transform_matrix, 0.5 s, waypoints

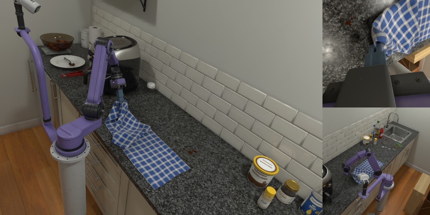R 371 201 113, 0 -47 -88, 0 -88 47, 3. Camera -245 -765 809, 60 60 -53, 77 -62 16
matrix: 1.000 -0.002 0.000 0.371 -0.002 -0.884 -0.468 0.201 0.001 0.468 -0.884 0.113; gripper: 0.003

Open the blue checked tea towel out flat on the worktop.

matrix: 1.000 -0.002 0.001 0.371 -0.001 -0.870 -0.493 0.235 0.001 0.493 -0.870 0.049; gripper: 0.005
